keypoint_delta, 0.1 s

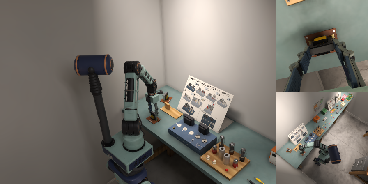R -17 1351 1720, 0 100 1, 62 1 -79, 57. Base. Camera 1420, -6 55 83, 99 10 0

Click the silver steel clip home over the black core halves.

R500503500506499492494499508 B500500500
